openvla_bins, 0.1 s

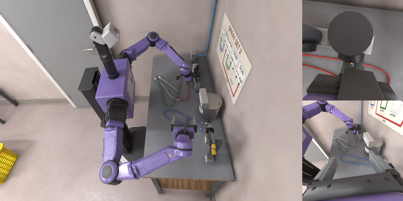R 176 106 854, 20 -45 87, 98 0 -22, 94. L 352 -152 1381, 47 48 75, -6 86 -51, 14. Base. Camera 1080, -12 -62 -77

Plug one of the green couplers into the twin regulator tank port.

128 128 128 128 128 128 255 129 128 128 128 128 128 1 128 128 128
